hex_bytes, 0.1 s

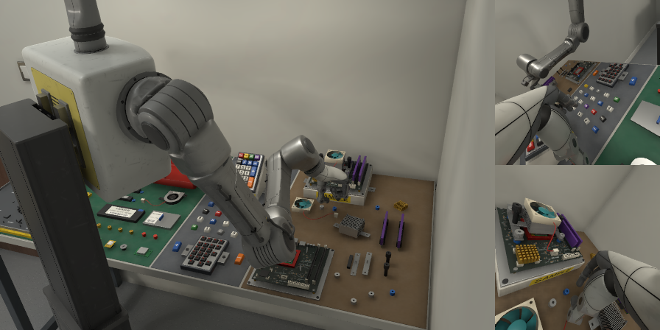R 202 836 1172, 1 100 0, 97 -1 23, 9, tips 17 33 122, 18 69 124, 7 47 80, -11 44 71. L -215 748 1275, 1 100 0, -76 0 65, 104, tips 9 10 133, 25 -112 135, 7 -113 135, -11 -113 131. Base. Camera 880, -4 51 86, 100 7 0

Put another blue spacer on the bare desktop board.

81080B834800800800E93800800800800800800800800800800800800800800800800800800000800800800800800800800800800800800800800800800
